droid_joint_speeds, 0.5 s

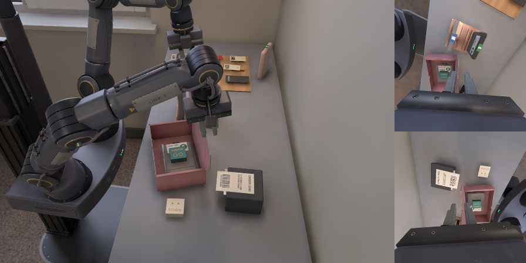R joints -5 36 29 46 -28 103 -86, 543 -136 282, 5 16 -99, -94 -33 -10, 19. L joints -12 9 10 80 -18 90 -50, 432 176 281, 14 -9 -99, 94 33 10, 19. Torso joints 384. Base. Camera 612 -760 876, -11 72 -69, 99 16 0

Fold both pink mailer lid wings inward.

[-0.01, 0.01, 0.00, -0.03, -0.01, 0.02, -0.01, 0.83, 0.01, 0.00, 0.01, -0.01, 0.00, 0.01, 0.00, 0.82, -0.086, 0.000, 0.000, 0.000]
